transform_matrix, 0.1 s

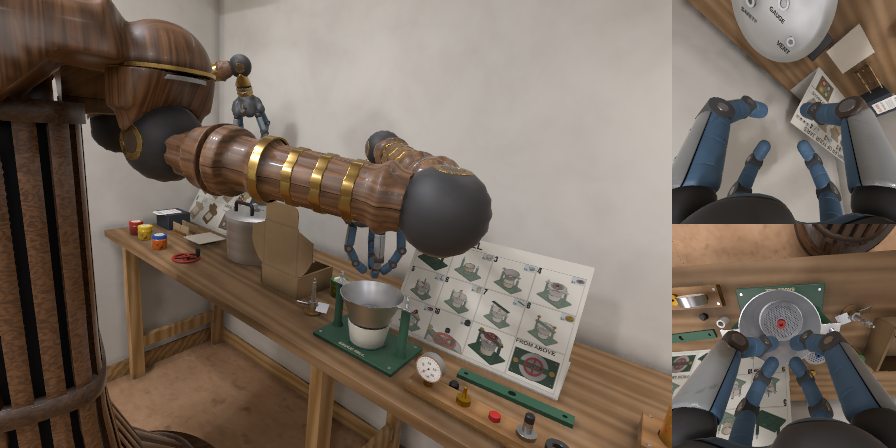R 539 -286 985, 4 1 -100, 59 81 3, 29, tips 0 -24 179, 25 0 179, 0 25 179, -25 0 179. L 607 545 1229, 29 17 -94, -93 -17 -32, 69, tips 0 45 179, 45 0 179, 0 -44 179, -44 0 178. Base. Camera -72 -902 1304, 60 76 -25, 80 -60 8
right matrix: -0.809 0.587 0.043 0.539 0.588 0.809 0.011 -0.286 -0.028 0.034 -0.999 0.985; gripper: 0.029; thumb: 0.000 -0.024 0.179; index: 0.025 0.000 0.179; middle: 0.000 0.025 0.179; ring: -0.025 0.000 0.179
left matrix: 0.219 -0.931 0.293 0.607 -0.970 -0.175 0.170 0.545 -0.107 -0.321 -0.941 1.229; gripper: 0.069; thumb: 0.000 0.045 0.179; index: 0.045 0.000 0.179; middle: 0.000 -0.044 0.179; ring: -0.044 0.000 0.178
base: 0.000 0.000 0.000

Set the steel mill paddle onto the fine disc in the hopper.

right matrix: -0.741 0.665 0.091 0.545 0.670 0.742 0.028 -0.266 -0.049 0.081 -0.995 1.022; thumb: 0.000 -0.025 0.179; index: 0.024 0.000 0.179; middle: 0.000 0.024 0.178; ring: -0.024 0.000 0.179
left thumb: 0.000 0.044 0.179; index: 0.045 0.000 0.178; middle: 0.000 -0.045 0.178; ring: -0.044 0.000 0.179
